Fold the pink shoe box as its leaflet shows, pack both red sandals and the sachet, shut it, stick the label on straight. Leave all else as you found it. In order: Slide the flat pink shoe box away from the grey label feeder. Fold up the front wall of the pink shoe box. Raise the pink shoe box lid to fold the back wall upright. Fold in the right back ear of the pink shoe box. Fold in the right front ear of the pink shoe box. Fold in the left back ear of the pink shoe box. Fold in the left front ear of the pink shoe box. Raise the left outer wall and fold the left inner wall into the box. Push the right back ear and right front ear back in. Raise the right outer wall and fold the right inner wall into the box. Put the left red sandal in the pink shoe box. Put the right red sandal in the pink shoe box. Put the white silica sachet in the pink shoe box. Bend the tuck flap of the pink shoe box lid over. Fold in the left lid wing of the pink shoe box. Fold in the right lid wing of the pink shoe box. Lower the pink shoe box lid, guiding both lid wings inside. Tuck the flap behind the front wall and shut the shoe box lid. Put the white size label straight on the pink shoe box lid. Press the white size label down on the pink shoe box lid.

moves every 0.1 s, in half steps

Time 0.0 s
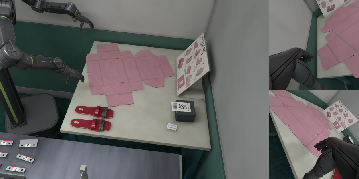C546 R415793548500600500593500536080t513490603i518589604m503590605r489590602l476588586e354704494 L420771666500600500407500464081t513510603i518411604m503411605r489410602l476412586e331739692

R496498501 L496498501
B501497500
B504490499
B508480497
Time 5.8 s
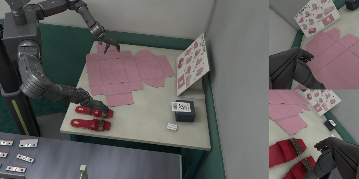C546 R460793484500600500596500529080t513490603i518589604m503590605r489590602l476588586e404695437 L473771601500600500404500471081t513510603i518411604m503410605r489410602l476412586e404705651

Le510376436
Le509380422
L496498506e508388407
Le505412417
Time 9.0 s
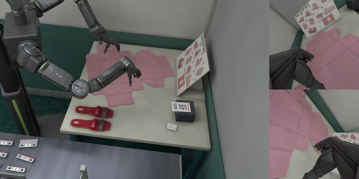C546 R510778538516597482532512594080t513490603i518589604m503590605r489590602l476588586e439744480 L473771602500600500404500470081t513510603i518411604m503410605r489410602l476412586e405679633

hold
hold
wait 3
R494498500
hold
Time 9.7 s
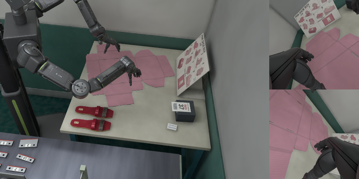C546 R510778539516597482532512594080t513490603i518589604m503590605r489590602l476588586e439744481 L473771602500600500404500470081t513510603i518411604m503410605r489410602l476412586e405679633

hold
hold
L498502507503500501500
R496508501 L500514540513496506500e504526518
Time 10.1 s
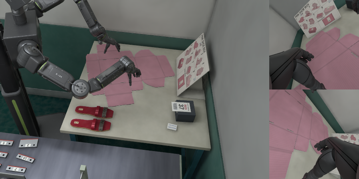C546 R510778538516597482532512594080t513490603i518589604m503590605r489590602l476588586e439744481 L473771602499600501404500470081t513510603i518411604m503410605r489410602l476412586e405679633

R496518501 L505530581524492512500e506552538
R496528501 L507544615532490518500e506576555
R496532501 L509550631537488518500e507590557
R498534501 L508552636539488519500e503596554
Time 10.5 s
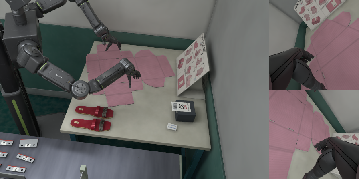C546 R510782539516597482532512594080t513490603i518589604m503590605r489590602l476588586e438745481 L474778619490598517406497465081t513510603i518411604m503410605r489410602l476412586e406688640

R498532501 L508552636541486519500e502602546
R496534500 L508552636542486521500e504602533
R496534501 L507554636542486521500
R496534501 L507556636540488521500
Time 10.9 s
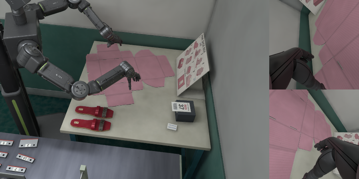C546 R510788539516597482532512594080t513490603i518589604m503590605r489590602l476588586e437747481 L475786641477590536410494457081t513510603i518411604m503410605r489410602l476412586e406703647

R498538501497500499500 L508558629539488519500e515584488
R497554499 L507570610534490515500
R497574499 L506588585528492511500e512606470
R497600499 L503610552517496506500e509620462
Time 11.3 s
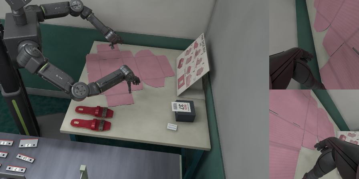C546 R510797539516597481532513594080t513490603i518589604m503590605r489590602l476588586e436751482 L476797659467581549413494451081t513510603i518411604m503410605r489410602l476412586e408716645

R497614499 L499620526e502628459
R496594500 L497596510504500500500
hold
R496520500 L497522499
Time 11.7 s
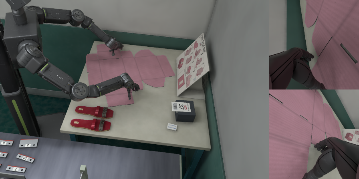C546 R510810539516597481532513594080t513490603i518589604m503590605r489590602l476588586e434755486 L477811661465579551413494451081t513510603i518411604m503410605r489410602l476412586e409732639

hold
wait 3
R498498501
L496498500
hold
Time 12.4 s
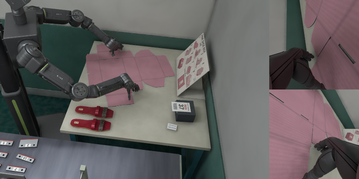C546 R510811538516597481532513594080t513490603i518589604m503590605r489590602l476588586e434755486 L476812661466579552413495451081t513510603i518411604m503410605r489410602l476412586e408733639

hold
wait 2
R498502501 L496502500
R498506501 L496506500
R498510501 L496510500
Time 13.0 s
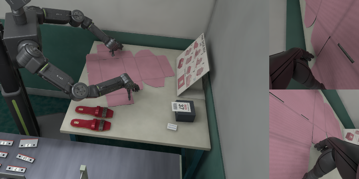C546 R510812538516597481532513594080t513490603i518589604m503590605r489590602l476588586e434755486 L476812661466579552413495451081t513510603i518411604m503410605r489410602l476412586e408733639

R498512501 L498512501
R497514499 L498512501
R497514499 L498512501
R496514500 L497512499e498524488
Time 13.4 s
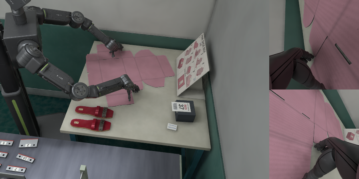C546 R510813538516597482532512594080t513490603i518589604m503590605r489590602l476588586e434756487 L476814661466579552413495451081t513510603i517411604m503410605r489410602l476412586e408735638

R498498501 L496498500e499504498
R498496501 Le500500500
hold
L498496501i502501500
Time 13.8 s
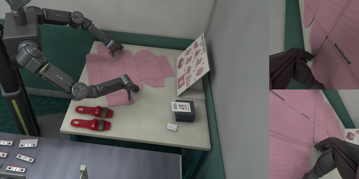C546 R510813539516597482532512594080t513490603i518589604m503589605r489590602l476588586e434756487 L476814661466579552413495451081t513510603i517411604m503410605r489410602l476412586e408735638

hold
hold
R496500501 L497500499
R494500502501498502500 Li501501501
R493502503 L496500495i501502501e497512497
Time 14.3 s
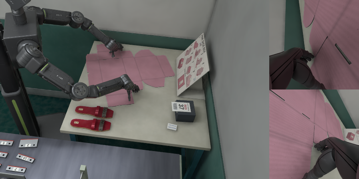C546 R510813539516597482532513594080t513490603i517589604m503590605r489590602l476588586e434756487 L476814661466579552413495451081t513510603i518411604m503410605r489410602l476412586e408735638

R487502505 L492500495i501501501e495510504
R472502506500500500500 L476500494
R456500508 L460500496
R434500508 L441500501
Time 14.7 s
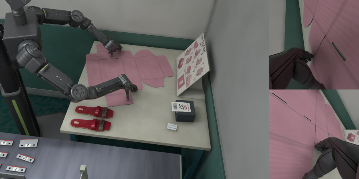C546 R506813540516597482532512594080t513490603i517589604m503590605r489590602l476588586e433757485 L473814660467579552413495451081t513510603i518410604m503410605r489410602l476412586e407735641

R418500510i501500500 L423500506
R407500509m501499500 L412500510498502501500
R401500510 L408500511i501502501
R400500508i502500500 L408500511
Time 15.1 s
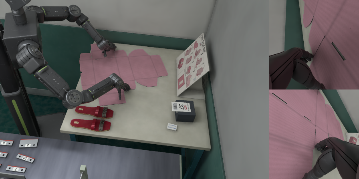C546 R493813541516597482532512594080t513490603i517589604m503589605r489590602l476588586e427760477 L461814661468579552412496452081t513510603i518410604m503410605r489410602l476412586e401731652

R400500508m501500501 L407500509i500503501e458478554
R401500505 L407500507499500503500
R401500505 L407500507
R405500504i501501500 L410500506
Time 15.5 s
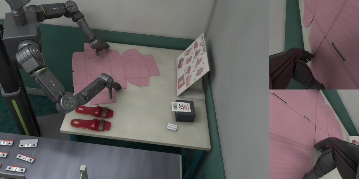C546 R478813542516597482532512594080t513490603i518589604m503590606r489590602l476588586e421762469 L447814662468579552412495453081t513510603i518410604m503410605r489410602l476412586e394728661

R409500502 L417500506501500502500
R419500501 L427500504i501503501
R432500500m501499500 L437500502e472492523
R453500501 L456500502
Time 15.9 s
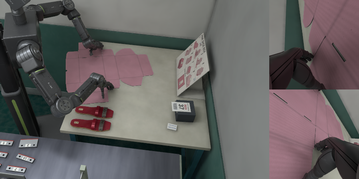C546 R466813542516597482532512594080t513490603i518589604m504590606r489590602l476588586e415762464 L436814663468579552412495453081t513510603i518411604m503410605r489410602l476412586e388727666

R476498498m501499500 L477496500498502501500
R496478495 L499480492490506497500
R507458491 L516462481482510492500
R508442488500500500500 L523454466472514487500i500502500
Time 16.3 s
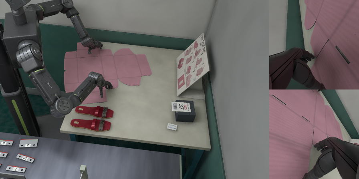C546 R465810541516597482532512594080t513490603i519589604m504589606r489590602l476588586e415761463 L436811661471582549410495456081t513510603i518413605m503410605r489410602l476412586e385724668

R503442486i499500500m499500500 L523454453464518484500i499499500
R498444484 L522460445461522483500i499497499
R498450484 L520464445461522483500e464474524
R498462488 L515474460472516487500
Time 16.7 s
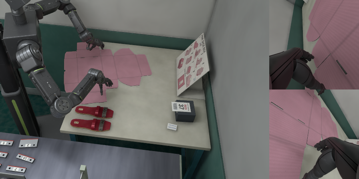C546 R465801539516597482532512594080t513490603i518589604m504589606r489590602l476588586e416757460 L440805652484593534406495467081t513511603i517413605m503410605r489410602l476412586e379720673

L508484476
L503492490492504497500
hold
hold
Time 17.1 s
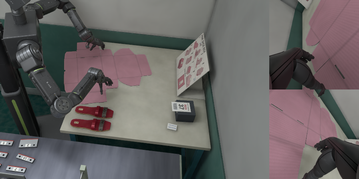C546 R465800538516597482532512594080t513490603i518589604m503589606r489590602l476588586e417756459 L441804650487595529405496470081t513511603i517414605m503410605r489410602l476412586e378719674

hold
L497500499
Rt515507502i501505498m500503499
Rt540532497i502515492m500513497r499506498l499501499 L497500499
Rt549558483i504525483m500523493r498518492l497505497
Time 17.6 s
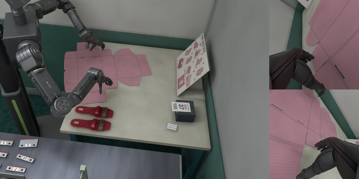C546 R465800538516597482532512594080t531499605i519595602m503594605r489591602l476588586e417756459 L441804650487595529405496470081t513511603i517414605m503410605r489410602l476412586e378719674

Rt531574466i504524481m500531485r497522488l493510492
Rt496568462i503516486r497522484l492513489
Rt480543475i501508492m500512491l493512487
Rm500507493r499508492l496507492
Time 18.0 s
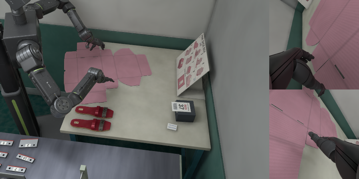C546 R465800538516597482532512594026t556581566i522616587m503625590r486618586l468600576e417756459 L441804650487595529405496470081t513511603i517414605m503410605r489410602l476412586e378719674

Rt491506498i500504496r499504496
R492500501i500501498m500502497
R456506514506502500500 L502502493495502498500
R412514527511502502500t499501499i500502497 L503504486490504495500
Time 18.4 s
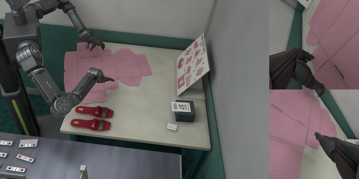C546 R464800539515597482532512594023t547587564i522617585m503628586r485622582l467601574e416757459 L441804650487595529405496470081t513511603i517414605m503410605r489410602l476412586e377719674

R376522538516504503500t500501499 L506508481486508492500
R359524545518504502500t501500499 L507508478484508491500
R353524547518504504500 L507510478484510491500
R351524548518502504500 L509510478484510491500
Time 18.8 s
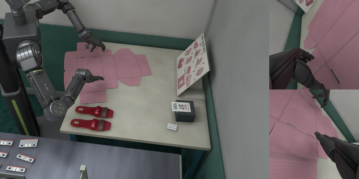C546 R444804545514599491534504594024t547587563i522620582m503628585r485622582l467602574e408762457 L442806647492597522403497475081t513511603i517414605m503410605r489410602l476412586e376720674

R353524547518502504500t499500500 L509510478484510491500
R353526547518502504500 L509510478484508491500
R353524547520504503500 L507510478485508493500
R353524547518504504500 L507510478485508493500
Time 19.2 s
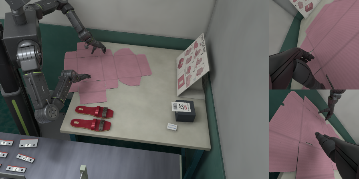C546 R421808553513599500535495593024t546587562i522620582m503628585r485622582l467602574e395769457 L444808643497599514402500480081t513511603i517414605m503410605r489410602l476412586e375722675

R353524547518504504500 L507510478483510494500
R353526547518502504500 L509510478482510492500
R353526547518502504500l500501498 L509510478482510492500
R353526547518502502500 L509510478484508491500
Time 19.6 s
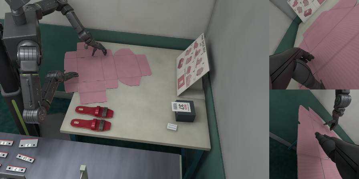C546 R398812561511599510537487592024t546587562i522620582m503628585r485622582l467602573e377776460 L445809640501600505401502485081t513511603i517414605m503410605r489410602l476412586e374724675

R355526546518504502500 L508510476484508491500
R361532544518504502500 L507512478485508493500
R380552539516502503500e400496523 L506514481487506494500
R403576532511502502500e424496526 L505518485490506495500
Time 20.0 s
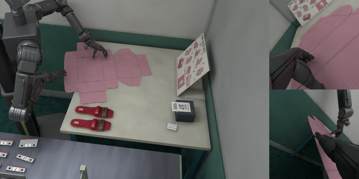C546 R377817568510598519539479589024t546587562i522620582m503628585r485622582l467601574e357776464 L447811636505600496401505488081t513511603i517414605m503410605r489410602l476412586e373726675

R433606525507500502500e450504532 L503520490
R462620523 L502522495
R498602535 L501518497
R529568555
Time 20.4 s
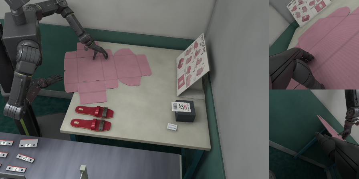C546 R368834573510597522540476589024t546587562i522620582m503628585r485622582l467601574e350778470 L448814635506600493401505490081t512512603i517414605m503410605r489410602l476412586e374729674

R555532573
R566506578
R549468561 Lt501498501
R525432533500496500500
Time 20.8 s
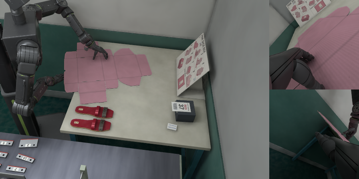C546 R377837584510597522540476589024t546587562i522620582m503628585r485622582l467602574e357784481 L448814635506600493401505490081t512512603i517414605m503411605r489410602l476412586e374728674

R515406511502492499500 Lt502497501
R519398499502484499500 L496508500
R537402495502472499500 Lt502496501
R551408494500460500500l500502497
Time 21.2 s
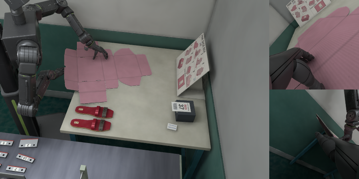C546 R380823585508597523534475591024t546587562i522620582m503628585r485622582l467602573e364785479 L448814635505600493401505490081t512512603i517414605m503410605r489410602l476412586e374728674

R568420494500452500500
R580430498498448501500
R592442501498456501500l499502497 Lt503497501
R602450509498468501500l498503495e658460511
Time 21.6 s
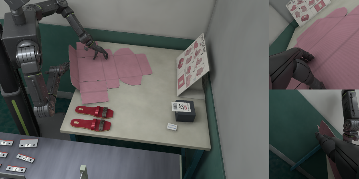C546 R391812585503597524510476596024t546587562i522620582m503628585r485622582l470600576e390783478 L448814635505600493401504490081t513510603i517413605m503410605r489410602l476412586e374728674

R606466514500480500500l496504493
R605480518l496504492
R596498517l495504492 Lt500502499
R580508513l495503493 Lt498505498
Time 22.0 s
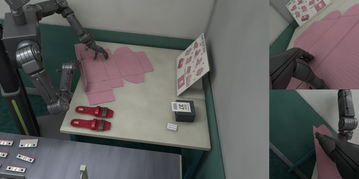C546 R406809587501597524501476597024t546587562i522620582m503628585r485622582l470602572e407777480 L448814635505600493401505490081t517507604i517413605m503409605r489410602l476412586e374728674

R529496498501502502500l494504493 Lt497507497
R480472480l495502497 L496508500501500497500t496507497
R455444459498508501500l495501499 Lt495506497
R461426442496512501500l496500501 Lt494506497
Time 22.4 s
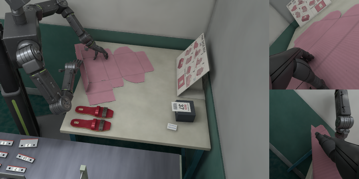C546 R408806586500597524501476597024t546587562i522620582m503628585r485622582l465605566e408776478 L448814634506600493401505490081t516509603i517413605m503410605r489410602l476412586e374729674

R498420428494520500500l498499502 L494506500t494505497
R535426416492524501500l502498504 L494502502e500500500
R565448405494524500500l503498504 L494498502t495504498m501501501e499492503
R579468393494522502500 L496492501t495504498
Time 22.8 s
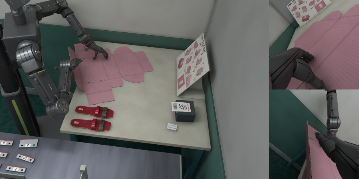C546 R410794574502598521512479597024t546587562i522620582m503628585r485622582l465604570e408771469 L448814634506600493401506490081t514510602i517413605m503410605r489410602l476412586e374728674

R585484385496520501500 L496488501
R586492382496518501500 L496482500t497502499
R586496382496516500500 L496480500t501499502m500499499
R590498387496516500500 L492480497500502500500t503498503
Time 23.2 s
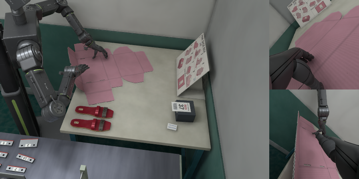C546 R424793556503598519522481596024t546587562i522620582m503628585r485622582l466603571e408755451 L447812635506600494401506490081t510513601i517412605m504411606r489410602l476412586e373727675

R598502403497512499500 L484484491502506499500t503498502
R609508420 L472488483501510497500m499500500
R622516443502502499500 L456492474503516497500
R633522461504498499500 L442494466503522497500
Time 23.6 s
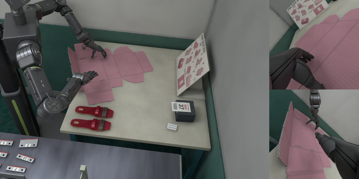C546 R440794542504598518526482595024t546587562i522620582m503628585r485622582l466603571e409742443 L444810633507600494400507494081t512511603i517412605m503410605r489410602l476412586e371726676

R638528474506496498500 L434494461505526496500
R640530481506494498500 L431496458505528496500e466500513
R641530483506492498500 L428496457505528496500e469502509
R641530483505492496500 L428496457505528496500e471500509
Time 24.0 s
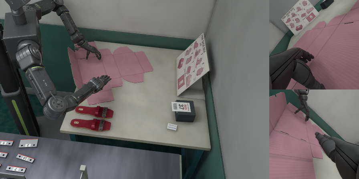C546 R462799538504598520523479595024t546587562i522620582m503628585r485622582l466603571e415744448 L434809626509600496401509509081t512511603i517412605m503410605r489410602l476412586e365726678

R641530483505492496500 L428496457505526496500e471502509
R633528484505492496500 L431496460505526496500
R595520490 L448498470
R552510495
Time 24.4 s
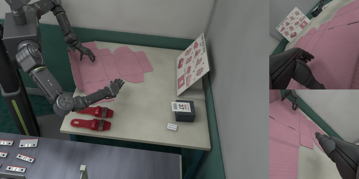C546 R484803536504597524519476595024t546587562i522620582m503628585r485622582l466603571e422751459 L424809620510599498403511522081t513511603i517412605m503410605r489410602l476412586e361727679

R517504500
R503502501500500500500
R498500501
hold
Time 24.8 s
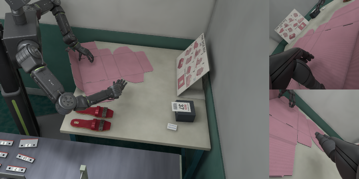C546 R486804536504597524519476595024t546587562i522620582m503628585r485622582l466603571e423752461 L422809619510599497403511524081t513511603i517412605m503410605r489410602l476412586e360727679

hold
hold
R490524495488502490500
R482548492473502480500
R473568491464502473500
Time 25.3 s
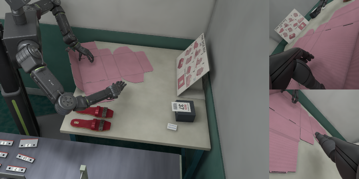C546 R485808535510598516518482597024t546587562i522620582m503628585r485622582l466603571e422752461 L422809619510599497403511524081t513511603i517412605m503410605r489410602l476412586e360727679

R470572490464502473500
R469568490473502480500
R466562489484502487500
R460544490
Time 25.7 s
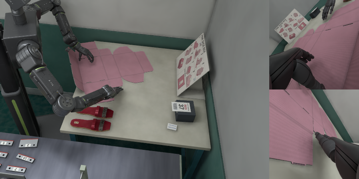C546 R481819533520598502518494598024t546587562i522620582m503628585r485622582l466603571e420753460 L422809619510599497403511524081t513511603i517412605m503410605r489410602l476412586e360727679

R452528486497502497500
R445512484499508498500
R437504485500512500500
R432500485500516500500
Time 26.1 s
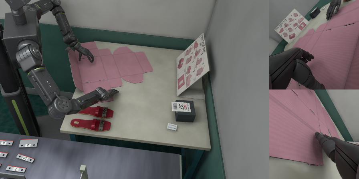C546 R473821531521598501522495597025t546587562i521621581m503629585r485622582l466603571e416753455 L422809619510599497403511524081t513511603i517412605m503410605r489410602l476412586e360727679

R429500486500516500500i501500500m501499501
R429500486500516500500i502500500m501500501
R433498487500514500500m501499501
R450498491500510500500m501500501
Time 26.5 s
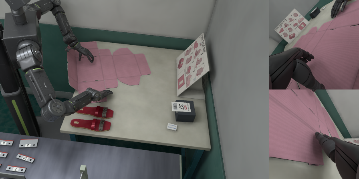C546 R462821528521598499531494595025t546587562i522621581m503629586r485622582l466603571e409752450 L422809619510599497403511524081t513511603i517412605m503410605r489410602l476412586e360727679

R474494495i502499501 L497498499500502500500
R511476502503502503500 L498500501
R542458510508498505500m500499500
R572452516518492513500i499500500 L495502504500502500500
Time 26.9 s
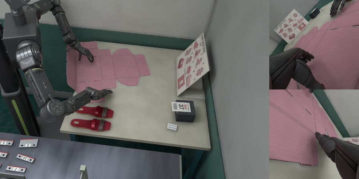C546 R464818529520598501532493594024t546587562i524620581m504628587r485622582l466603571e409751448 L422809619510599497404511525081t513511603i517412605m503410605r489410602l476412586e360727679

R591458521527488515500 L493504505500504500500
R604464525535486519500m500499500 L489504506500506500500
R604466527537486520500m500499500 L489504506500506500500
R577472522529490515500m500503496
